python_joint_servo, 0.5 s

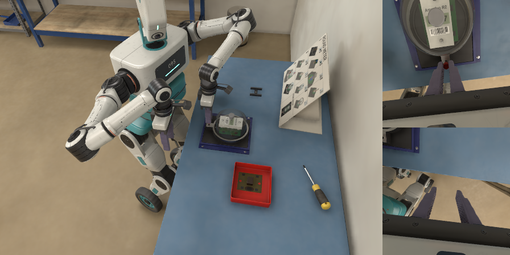R joints 104 66 -74 127 -67 109 -137, 321 -270 179, 0 0 -100, 39 -92 0, 50. L joints 114 11 -104 109 -70 74 -65, 338 -10 81, 0 0 -100, 38 -92 0, 13. Torso joints 325. Base. Camera 830 -787 1057, -40 53 -75, 82 56 -5
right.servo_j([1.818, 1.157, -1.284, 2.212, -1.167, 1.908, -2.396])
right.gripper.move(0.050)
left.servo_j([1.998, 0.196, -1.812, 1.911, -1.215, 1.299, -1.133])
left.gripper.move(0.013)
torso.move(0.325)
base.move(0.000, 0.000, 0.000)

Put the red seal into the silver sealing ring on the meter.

left.servo_j([1.985, 0.193, -1.826, 1.918, -1.233, 1.285, -1.125])
left.gripper.move(0.000)
